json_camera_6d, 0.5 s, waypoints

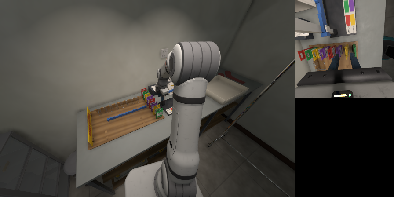R 104 -8 782, 3 64 77, 43 69 -59, 34. Base. Head -14 41. Camera 715, 0 -75 -66
{"arm": {"position": [0.104, -0.008, 0.782], "rotation": [0.904, -0.345, 0.253, 0.427, 0.686, -0.589], "gripper": 0.034}, "base": [0.000, 0.000, 0.000], "head": [-0.247, 0.721]}

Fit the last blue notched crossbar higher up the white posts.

{"arm": {"position": [-0.078, 0.032, 0.821], "rotation": [0.843, -0.534, 0.064, 0.441, 0.618, -0.651], "gripper": 0.034}, "base": [0.000, 0.000, 0.000], "head": [-0.248, 0.721]}
